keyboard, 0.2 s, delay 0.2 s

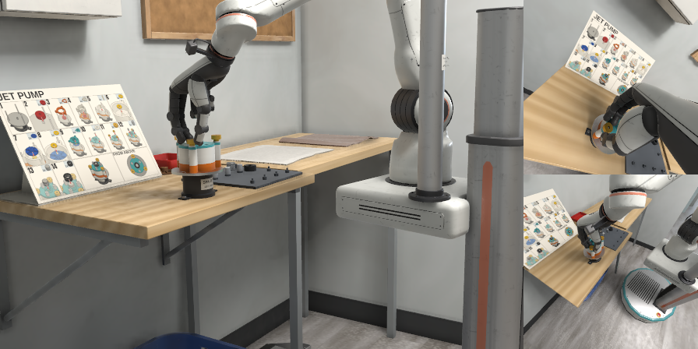R -168 170 1474, -2 100 2, -71 -3 70, 26, tips 21 43 177, 34 90 178, 9 90 178, -14 57 94, -30 56 84. Base. Camera 1174, 0 18 98, 100 2 0

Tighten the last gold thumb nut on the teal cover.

> x11 thumb 0 1 0 index 0 -3 0 middle 0 -3 0
